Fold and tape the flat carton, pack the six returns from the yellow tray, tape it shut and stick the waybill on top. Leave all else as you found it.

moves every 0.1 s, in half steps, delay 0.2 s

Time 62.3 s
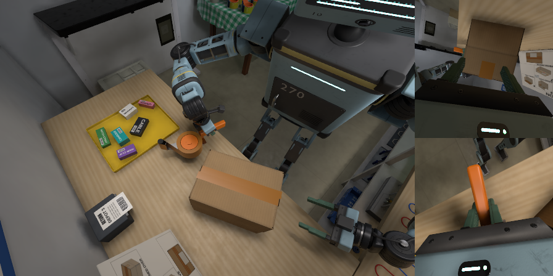C558 R498681366529594517551499414022e466633433 L576662279421542544451500413080e688616278

B504465530
B504468528
B504470526
B503473524
B502475522
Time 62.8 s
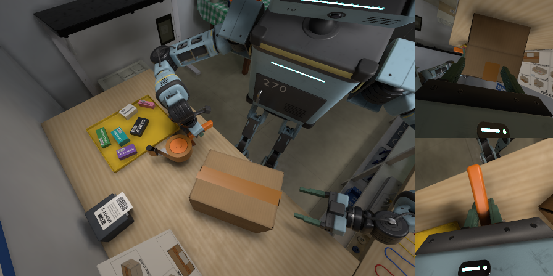C558 R486681364527594520560499420022e447633427 L572662286417542536461500408080e684616297

B502479519
B502482515
B502486512
B501490509
B500494505
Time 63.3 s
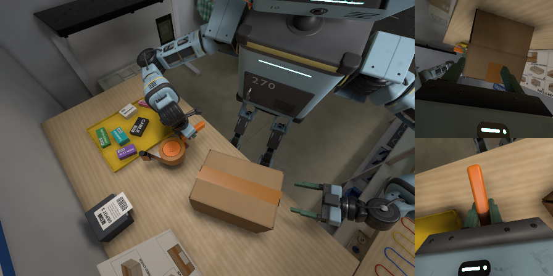C558 R479681362526594522565499424022e435633422 L570662290415542531466500406080e681616309

hold
hold
hold
hold
hold
